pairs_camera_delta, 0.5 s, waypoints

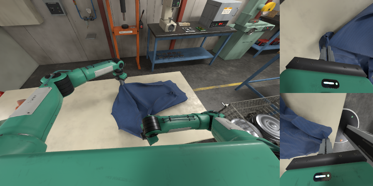R 49 274 578, 0 62 79, 46 70 -55, 3. L -163 -86 843, 1 62 78, 87 38 -31, 4. Base. Head -3 52. Camera 1539, 0 -62 -79

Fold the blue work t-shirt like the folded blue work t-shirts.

R: position x=-4 y=+25 z=-4 rotation rx=+0.0 ry=-1.4 rz=-1.7 grip=+1 | L: position x=-20 y=-5 z=+22 rotation rx=+0.2 ry=-2.7 rz=-3.0 grip=-1 | base forward=+0 left=+0 turn_left=+0.0 | head pan=-0.1 tilt=+0.0
